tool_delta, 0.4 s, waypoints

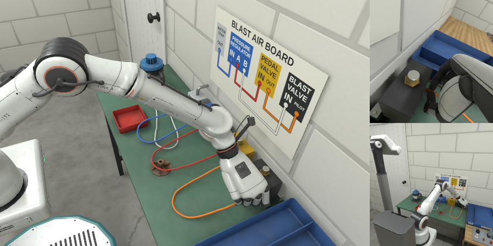R 230 759 483, 23 97 12, 45 0 -89, 0, tips 24 53 154, 26 78 157, 9 64 91, -14 61 81, -31 59 73. Base. Camera 796, 1 67 74, 100 -1 0

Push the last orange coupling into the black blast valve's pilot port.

R515495501488500496500t505531481i506471479m500500499r499500499l501500500 B500500500
